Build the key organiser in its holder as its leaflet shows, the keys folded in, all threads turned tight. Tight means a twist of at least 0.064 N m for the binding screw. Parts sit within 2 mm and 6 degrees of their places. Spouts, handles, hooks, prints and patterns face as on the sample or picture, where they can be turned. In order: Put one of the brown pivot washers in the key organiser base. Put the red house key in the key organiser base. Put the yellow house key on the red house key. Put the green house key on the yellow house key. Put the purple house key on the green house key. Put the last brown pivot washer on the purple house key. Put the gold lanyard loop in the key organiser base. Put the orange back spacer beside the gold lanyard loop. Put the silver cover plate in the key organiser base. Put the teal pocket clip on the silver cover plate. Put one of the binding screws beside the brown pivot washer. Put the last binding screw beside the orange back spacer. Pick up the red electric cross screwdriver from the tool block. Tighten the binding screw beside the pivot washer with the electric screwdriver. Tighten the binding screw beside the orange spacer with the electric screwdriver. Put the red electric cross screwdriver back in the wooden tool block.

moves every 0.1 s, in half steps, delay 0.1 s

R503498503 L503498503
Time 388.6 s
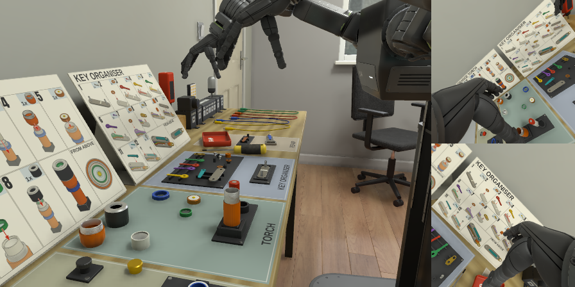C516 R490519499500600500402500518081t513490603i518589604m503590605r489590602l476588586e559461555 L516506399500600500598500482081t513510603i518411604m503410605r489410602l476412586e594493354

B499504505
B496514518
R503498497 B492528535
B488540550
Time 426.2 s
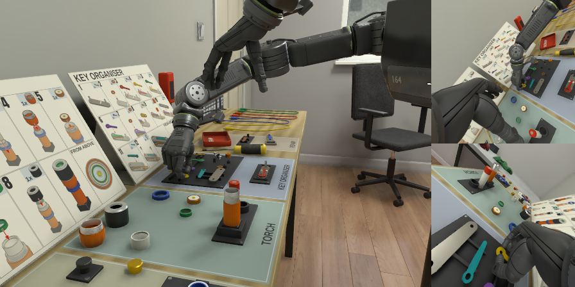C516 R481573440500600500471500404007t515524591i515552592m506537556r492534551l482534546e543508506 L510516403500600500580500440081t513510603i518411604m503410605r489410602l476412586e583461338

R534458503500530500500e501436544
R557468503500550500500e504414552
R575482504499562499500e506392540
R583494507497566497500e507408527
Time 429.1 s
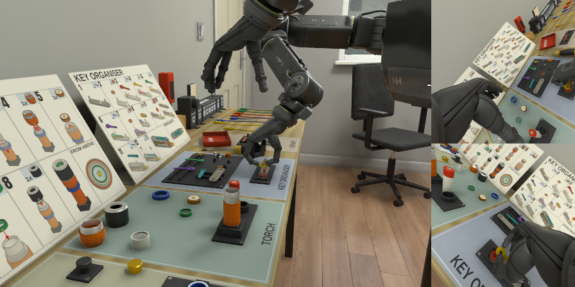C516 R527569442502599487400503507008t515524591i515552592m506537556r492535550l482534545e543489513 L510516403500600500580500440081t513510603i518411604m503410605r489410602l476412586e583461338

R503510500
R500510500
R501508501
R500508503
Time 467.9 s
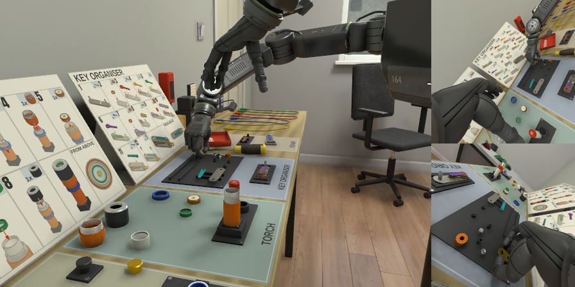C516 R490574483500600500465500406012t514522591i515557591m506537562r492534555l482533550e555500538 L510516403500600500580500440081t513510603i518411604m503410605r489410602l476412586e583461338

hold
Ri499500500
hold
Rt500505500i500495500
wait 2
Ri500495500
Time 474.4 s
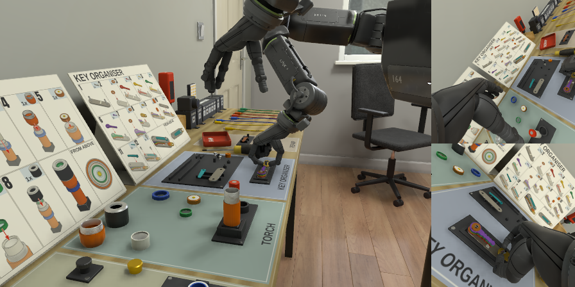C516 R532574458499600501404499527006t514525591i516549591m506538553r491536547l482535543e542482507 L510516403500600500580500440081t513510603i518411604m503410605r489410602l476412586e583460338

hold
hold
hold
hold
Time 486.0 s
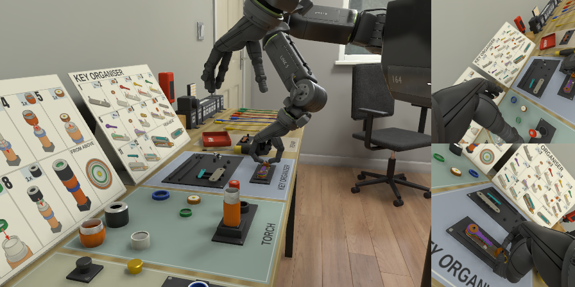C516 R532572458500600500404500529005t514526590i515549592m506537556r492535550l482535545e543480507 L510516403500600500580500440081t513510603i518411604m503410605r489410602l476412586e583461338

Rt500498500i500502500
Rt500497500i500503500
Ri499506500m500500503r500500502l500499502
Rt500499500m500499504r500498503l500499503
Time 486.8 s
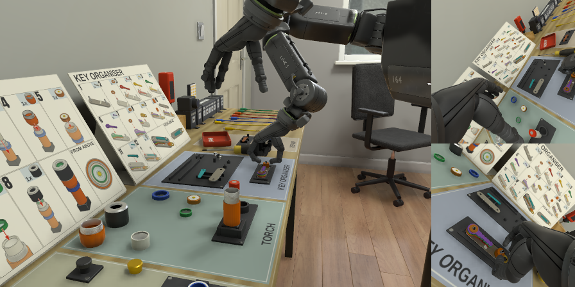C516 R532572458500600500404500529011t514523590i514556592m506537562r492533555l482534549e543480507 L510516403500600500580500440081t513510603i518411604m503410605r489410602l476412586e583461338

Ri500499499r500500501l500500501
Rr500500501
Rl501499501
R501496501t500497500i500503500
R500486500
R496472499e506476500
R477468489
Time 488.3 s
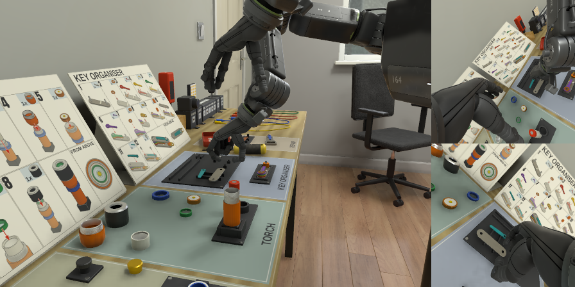C516 R503567444500600501404500529015t514520590i514558591m506537562r492533555l483533550e542478497 L510516403500600500580500440081t513510603i518411604m503410605r489410602l476412586e583461338

R477514489e494532492
R492512497e496524499
hold
hold
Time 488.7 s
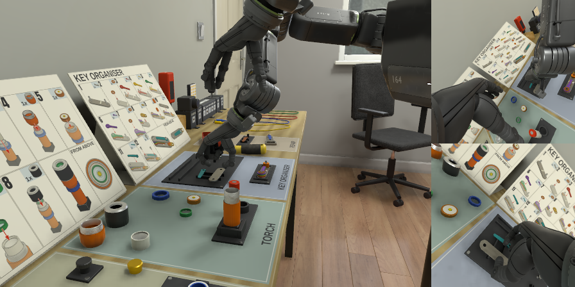C516 R500569442500600500404500529015t514520590i514558591m506537562r492533555l483533550e541482496 L510516403500600500580500440081t513510603i518411604m503410605r489410602l476412586e583461338

hold
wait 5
R503508503
R503516503
R503522503
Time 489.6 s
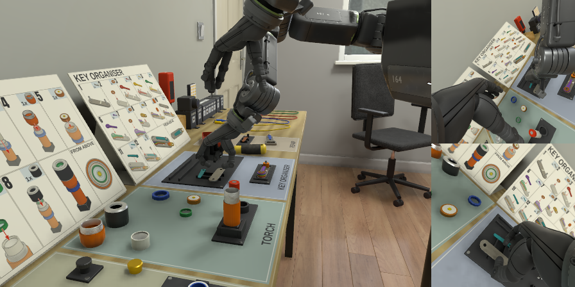C516 R500570443500600500404500529015t514520590i514558591m506537562r492533555l483533550e541483496 L510516403500600500580500440081t513510603i518411604m503410605r489410602l476412586e583460338

R503522503
R503518503
R503514503e499520504
R501508501
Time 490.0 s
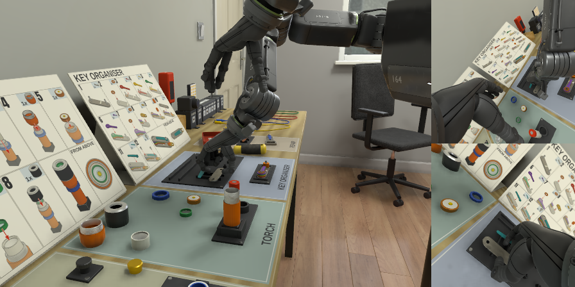C516 R500574443500600500404500529015t514520590i514558591m506537562r492533555l483533550e540485495 L510516403500600500580500440081t513510603i518411604m503410605r489410602l476412586e583460338

hold
hold
hold
Rt500503500i500497500
Rt500505500i500495500
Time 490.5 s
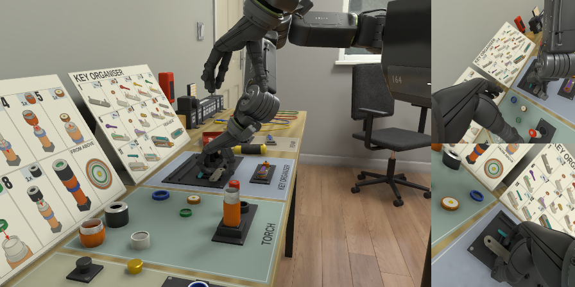C516 R500574443500600500404500529015t514520590i514558591m506537562r492533555l483533550e540487496 L510516403500600500580500440081t513510603i518411604m503410605r489410602l476412586e583461338

hold
Ri500495500
Rt500501500i500495500
Rt500499499i500498499
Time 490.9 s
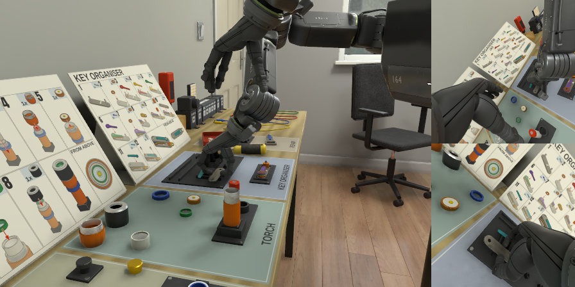C516 R500574443500600500404500529009t514524591i515554592m506537562r492533555l483533550e540487496 L510516403500600500580500440081t513510603i518411604m503410605r489410602l476412586e583461338

Rt501502498i501497498m500500498r500501498l500500499
Rt500503498m500500497r500500497l500500498
Rt501505499i501496499
Rt500505498i501494498m500500497r500500498l500500498
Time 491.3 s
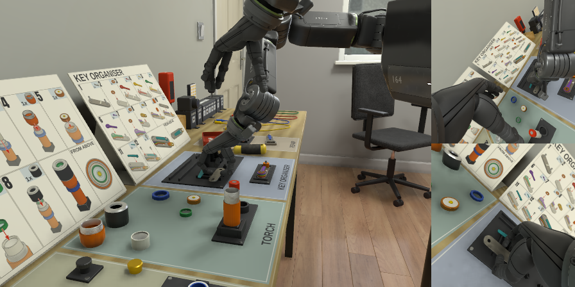C516 R500574443500600500404500529009t515524590i515553591m506537560r492534553l482533548e540487496 L510516403500600500580500440081t513510603i518411604m503410605r489410602l476412586e583461338

Rt500506498r500500498l500500498
Ri501493497m500500497r500500498
Rr500500498l501501498
hold
Rm500500498r500500498l500501498
R501496501
R501490501
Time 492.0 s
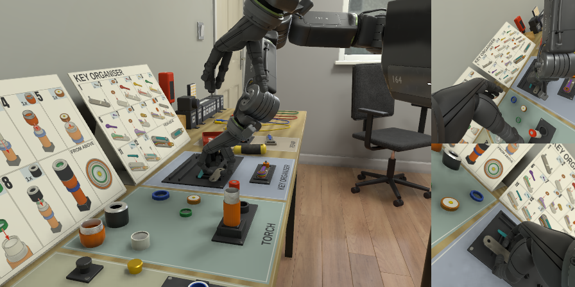C516 R500574443500600500404500529009t515524590i515553592m506537555r492533549l482534545e540487496 L510516403500600500580500440081t513510603i518411604m503410605r489410602l476412586e583461338

R501478501m500501498r500501499l500501499
R504464501
R520458506
R545458511497500500500
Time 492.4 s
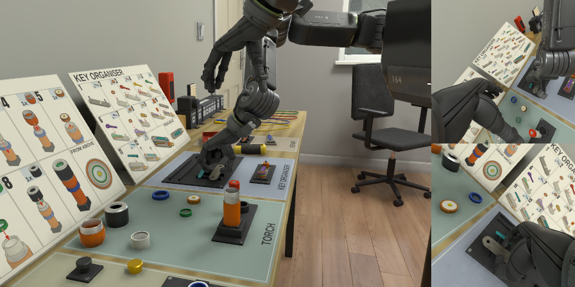C516 R500572443500600500404500529009t515524591i515553592m506538553r492534548l482535544e541485497 L510516403500600500580500440081t513510603i518411604m503410605r489410602l476412586e583461338

R571468520r499501499l500500499e507470533
R590482526494502500500e507478535
R600492527e507482533
R605500529494502500500e506488525
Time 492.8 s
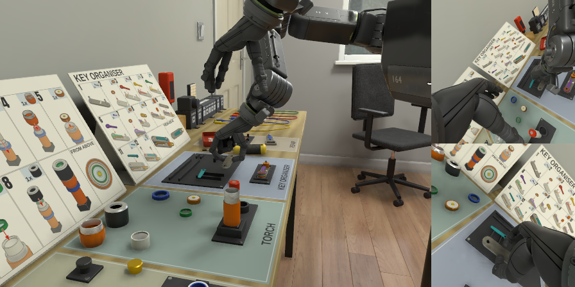C516 R511566446499600498404500529009t515524591i515553592m506538553r491535547l482535543e542479503 L510516403500600500580500440081t513510603i518411604m503410605r489410602l476412586e583460338

R593502526496502501500e506480508
R576502520496502501500e504476496
R558502516
R540500511
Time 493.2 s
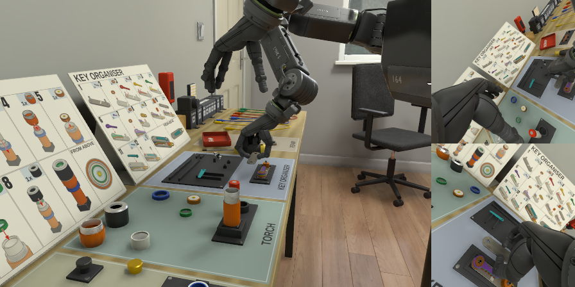C516 R525566449498600495405500530009t515524591i515553592m506538553r491535547l482535543e543476504 L510516403500600500580500440081t513510603i518411604m503410605r489410602l476412586e583461338

R527500507
hold
R508500503
hold
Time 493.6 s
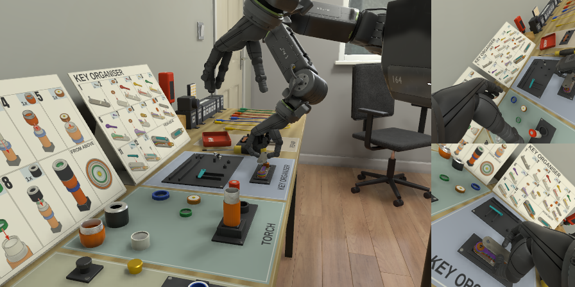C516 R529566451498600495405500530009t515524591i515553592m506538553r491535547l482535543e543476504 L510516403500600500580500440081t513510603i518411604m503410605r489410602l476412586e583461338

hold
hold
R500506497500502500500
R499514496500504500500
R500518494
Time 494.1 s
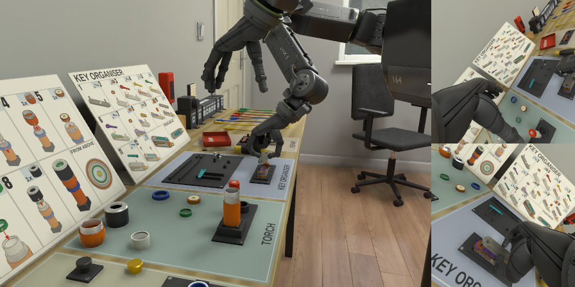C516 R529567450498600495405500531009t515524591i515553592m506538553r491535547l482535543e542477503 L510516403500600500580500440081t513510603i518411604m503410605r489410602l476412586e583461338

R501518499
R501512501
R501510501
R501506501
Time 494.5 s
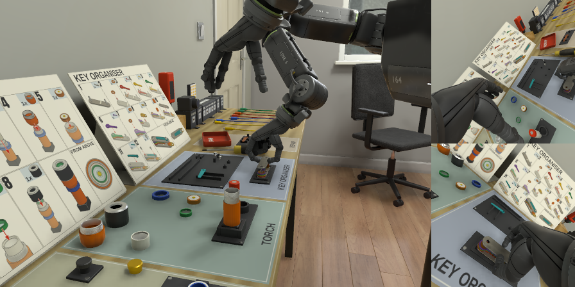C516 R529569450498600495405500532009t515524591i515553592m506538553r491535547l482535543e542479503 L510516403500600500580500440081t513510603i518411604m503410605r489410602l476412586e583461338

R501506501
R501504501
hold
R501502499
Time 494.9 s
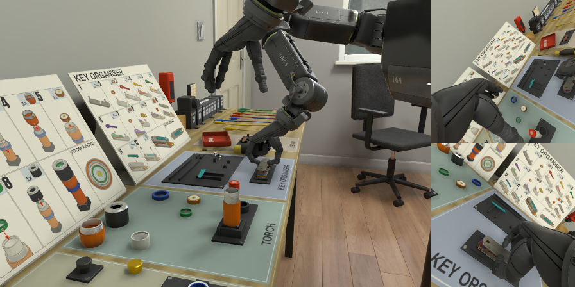C516 R529571450498600495405500532009t515524591i515553592m506538553r491535547l482535543e542480502 L510516403500600500580500440081t513510603i518411604m503410605r489410602l476412586e583461338

hold
hold
R504500501
R503502503
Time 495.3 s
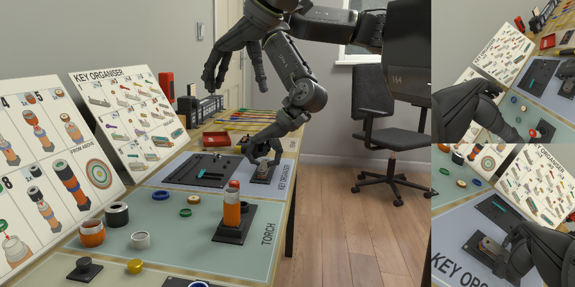C516 R529571450498600495405500532009t515524591i515553592m506538553r491535547l482535543e542480502 L510516403500600500580500440081t513510603i518411604m503410605r489410602l476412586e583461338

hold
R500502503
hold
R501502501
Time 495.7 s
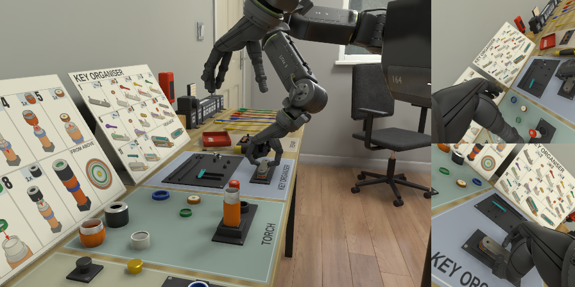C516 R529572450498600495405500532009t514524591i515553592m506538553r491535547l482535543e542481502 L510516403500600500580500440081t513510603i518411604m503410605r489410602l476412586e583461338

R503502500
hold
hold
hold
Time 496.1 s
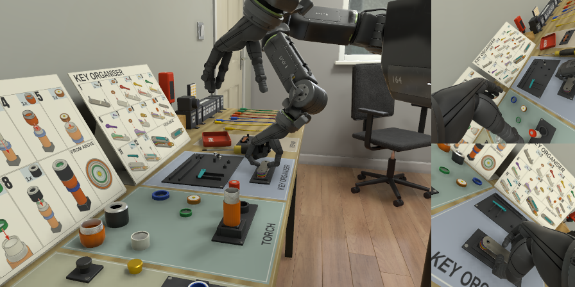C516 R529572450498600495405500532009t514524591i515553592m506538553r491535547l482535543e542481502 L510516403500600500580500440081t513510603i518411604m503410605r489410602l476412586e583461338

hold
Rt501505498i500495498r500501500
Rt500502499i500498499
Rt500499500i500501500r500499500
Rr500499500
Rt500497500i500502500
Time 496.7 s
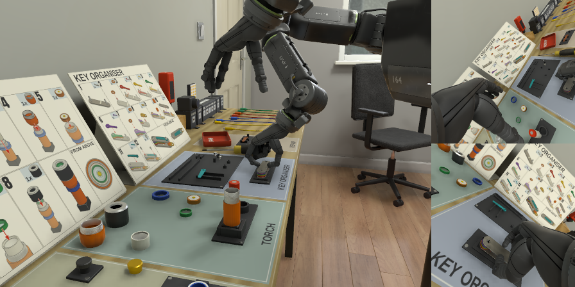C516 R529572450498600495405500532009t514524591i515553592m506538553r491535547l482535543e542481502 L510516403500600500580500440081t513510603i518411604m503410605r489410602l476412586e583461338

Ri500504500m500499503r500500502l500499502
Rm500500505r500499503l500498505
Rm500500505r500499506l500499504
Rm499500505
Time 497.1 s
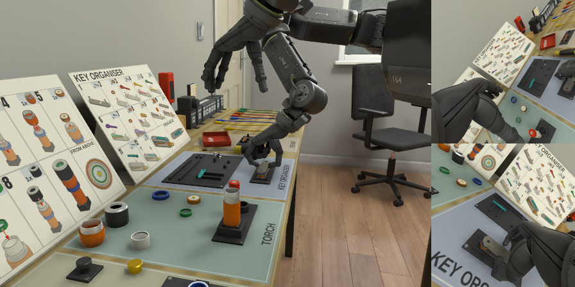C516 R529572450498600495405500532014t514521591i515557592m506538557r492534551l481533546e542481502 L510516403500600500580500440081t513510603i518411604m503410605r489410602l476412586e583461338

Ri499501500m499499504l501500501
Rm500499504r500500502l501500501
Rr500500502
Rl500500501
Rl500500501
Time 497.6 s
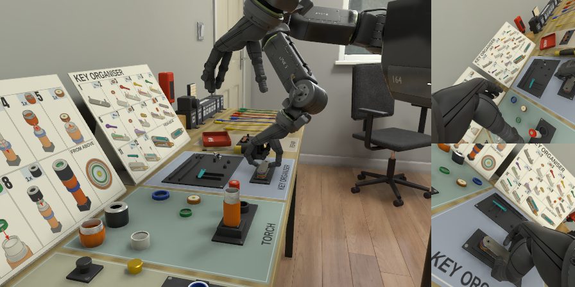C516 R529572450498600495405500532014t514521591i514558592m505537562r492534555l482533548e542481502 L510516403500600500580500440081t513510603i518411604m503410605r489410602l476412586e583461338

Rl500500501
R501494501l500500501
R501482501l500500501e503484500
R493472501e504476507
R476468499500496500500e507472504
R449474497501494499500
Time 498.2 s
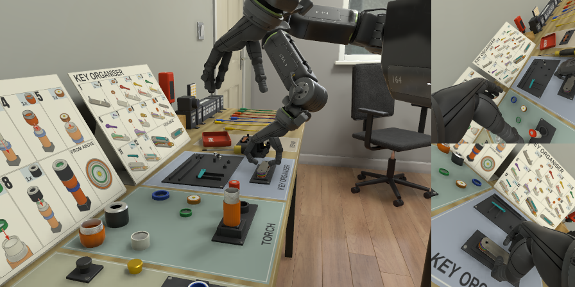C516 R529570450498600495405500532014t514521591i514558592m506537562r492534555l482533549e542479502 L510516403500600500580500440081t513510603i518411604m503410605r489410602l476412586e583461338

R418484497503490500500
R394492496504488499500
R378496494504486499500e497520511
R376498494504486499500e494536508
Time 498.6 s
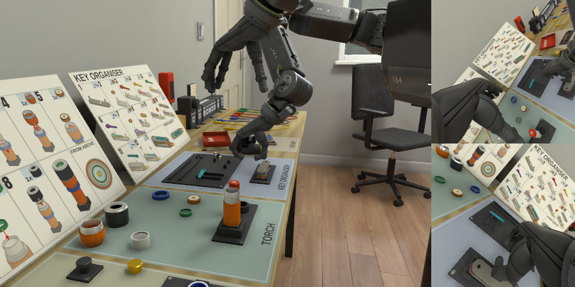C516 R515567449500600497404500527014t514521591i514558592m506537562r492534555l482533549e543477504 L510516403500600500580500440081t513510603i518411604m503410605r489410602l476412586e583461338

R378498497504486501500e493550510
R394500498504488501500
R418502500501490501500
R446508500501492501500
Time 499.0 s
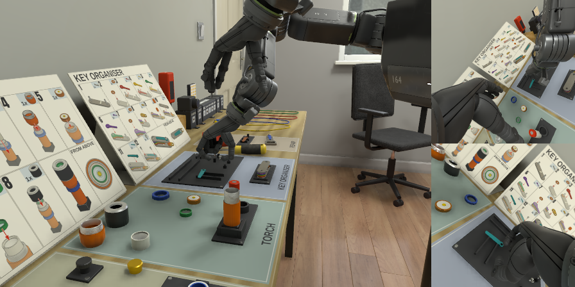C516 R498567448501600500402501520014t514521591i514558592m506537562r492534555l482533549e542482505 L510516403500600500580500440081t513510603i518411604m503410605r489410602l476412586e583461338

R472512500
R489514500e497526497
R497510500
hold
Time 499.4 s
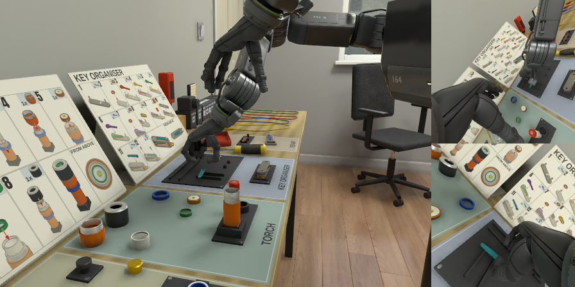C516 R491569448501600500401500517014t514521591i514558592m506537562r492534555l482533549e541486504 L510516403500600500580500440081t513510603i518411604m503410605r489410602l476412586e583461338

hold
hold
R503508503t500503500i500498500
R503516503t500504499i501496499m500500499
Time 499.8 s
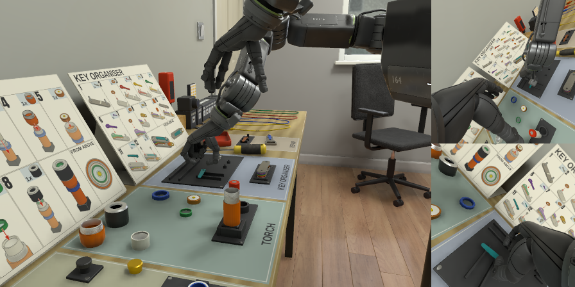C516 R491569448500600500401500517014t514521591i514558592m506537562r492534555l482533549e541487504 L510516403500600500580500440081t513510603i518411604m503410605r489410602l476412586e583461338

R503522503t500502500i500498500m499500500
R501522501t500502499i500498499
R501518501t500506498i501494498m500500498r500500498l501500499
R501514501t500501500i500499500m500500501r500500501l500499501
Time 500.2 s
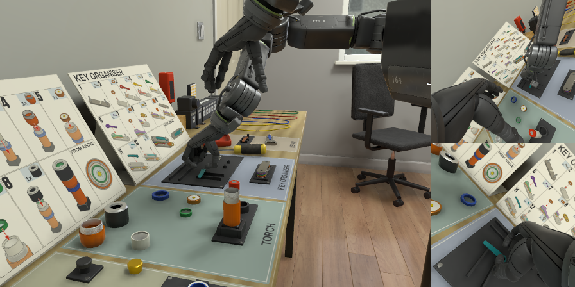C516 R491573448500600500401500517009t515524590i515555591m505536562r492534555l482533549e541490504 L510516403500600500580500440081t513510603i518411604m503410605r489410602l476412586e583461338

R503508500t500502499i501496499m500500499r500500499l501500500
Rt500498501i500502501m500500501r500500501l500500501
Rm500500501
Ri499502501
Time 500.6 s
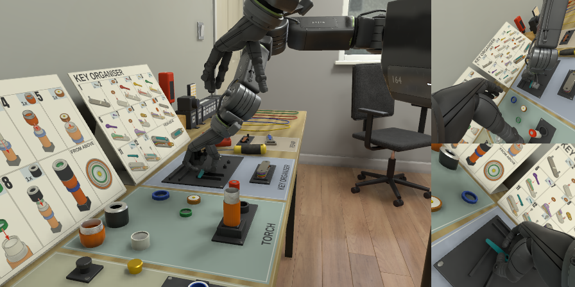C516 R491574448500600500401500517007t514525590i515554591m505536562r492534555l482533550e541491504 L510516403500600500580500440081t513510603i518411604m503410605r489410602l476412586e583461338

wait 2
Rt500505500i500495500
hold
Ri501495500
Ri501495500
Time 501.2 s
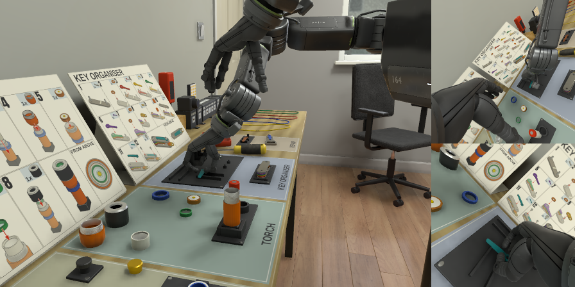C516 R491574448500600500401500517003t514528590i515551592m505536562r492534555l482533550e541491504 L510516403500600500580500440081t513510603i518411604m503410605r489410602l476412586e583461338

Rt500501500i501495500
Rt500498500i500499500
Rt501501498i500498498m500500498r500500499l500500499
Rt501502498m500500497r500500497l500500498
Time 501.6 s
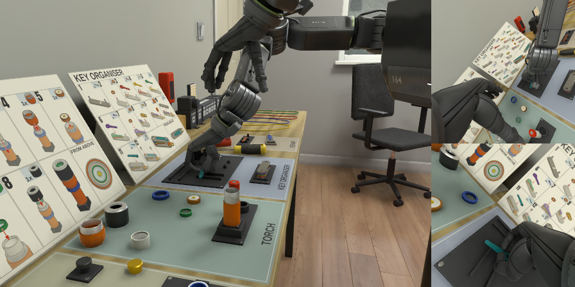C516 R491574448500600500401500517001t514529591i516547592m505536562r492534555l482533550e541491504 L510516403500600500580500440081t513510603i518411604m503410605r489410602l476412586e583461338

Rt500504498i500496498
Rt500504499m500500497l501500498
Rm500500497r500500498l501500498
Rr500500498
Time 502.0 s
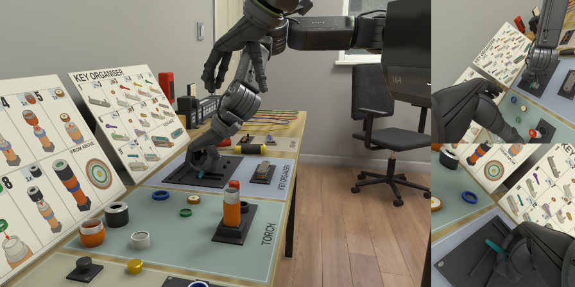C516 R491574448500600500401500517001t514528590i515547592m505536559r492534553l482533548e541491504 L510516403500600500580500440081t513510603i518411604m503410605r489410602l476412586e583461338

Ri501496498m500500498l500500498
hold
R501498501
R501492501m500501499r500501499l500501499
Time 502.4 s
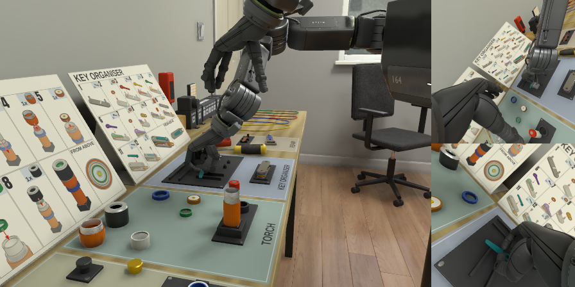C516 R491574448500600500401500517001t514528590i516547592m505536556r492533551l482533546e541491504 L510516403500600500580500440081t513510603i518411604m503410605r489410602l476412586e583461338

R501482501
R503468500
R508456503500502500500e504468510
R530452510499506501500
